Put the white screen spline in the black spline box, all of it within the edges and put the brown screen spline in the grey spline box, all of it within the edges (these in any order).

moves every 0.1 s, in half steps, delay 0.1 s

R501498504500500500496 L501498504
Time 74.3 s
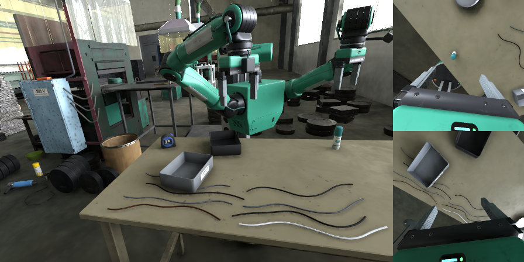C520 R531529400501600500585499552110e477502470 L635531436500600500415500448110e682516506

R492502500500496500500
R474508495500490500491e492508500
R453516489500482500500e484512504
R434524483500472500491e481512509
R421528478500468500500e476524506
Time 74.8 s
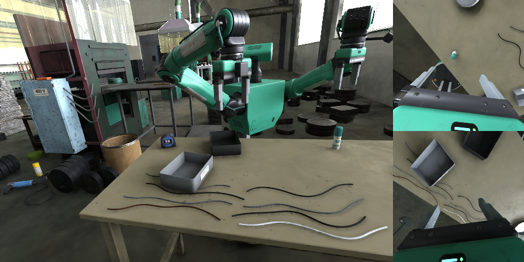C520 R524532398501600500579499561089e474503471 L635531436500600500415500448110e682516506

R417530477499466502491e477524506
R415532476499464502500e478524504
R415532476499464502491e478532498
R415532476500466500500e479536494
R413534475500466500492e488520499
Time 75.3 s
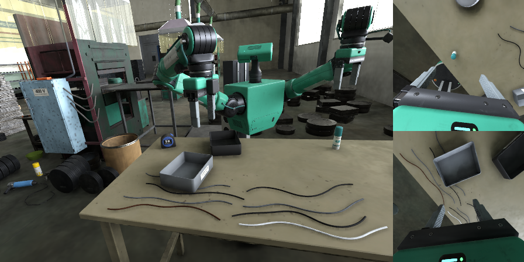C520 R501541390501600500555499583070e467510473 L635531436500600500415500448110e682516506

R413532475499464502500e490518497 L501498502
R415530476498464501491e488528490
R415532476499464502500
R413532475499464502491
R415532476499466502500
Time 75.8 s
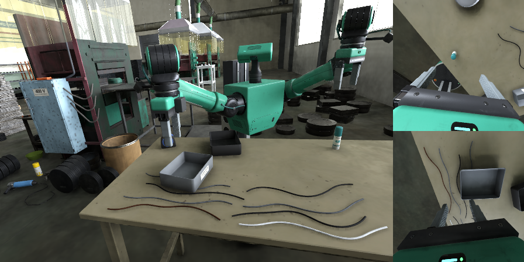C520 R478550382501600500525500597045e463518472 L635531436500600500415500448110e682516506

R415532478499466502491
R415532478499464502500
R415532476499464502493
R419540477499468502500
R425550479499470502496
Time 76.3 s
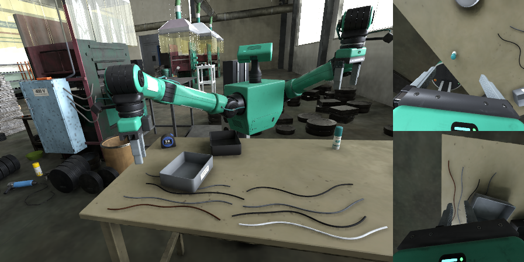C520 R453561374501600500490500599028e464526465 L635531436500600500415500448110e682516506

R440560485499474502500
R455568489498482501500
R473574494498488501500
R486574498
R496566501500498500500
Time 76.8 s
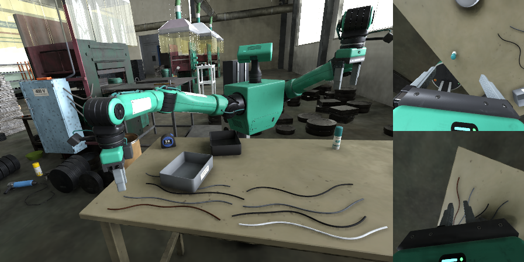C520 R442581370500600500474500597024e463536461 L635531436500600500415500448110e682516506

R499552502500498500500
R501532504
hold
hold
hold
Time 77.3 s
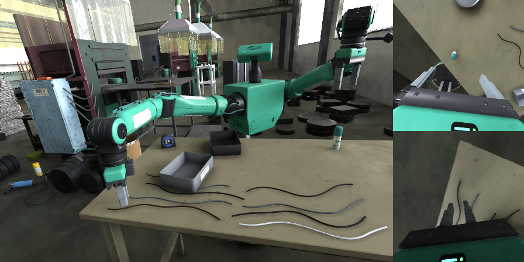C520 R441589370500600500473500596024e461540461 L635531436500600500415500448110e682516506

hold
hold
R502496507e504492501
R504494509e501494504
hold
hold
